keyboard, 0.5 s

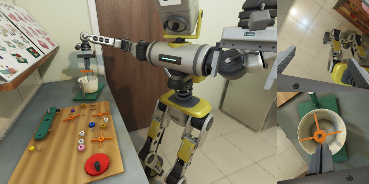R -366 268 943, -1 97 -26, -100 0 2, 2. L 257 132 339, 0 100 0, -67 0 74, 110. Base. Camera 441, -1 44 90, 100 3 0

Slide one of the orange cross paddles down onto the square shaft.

R> f5 x2
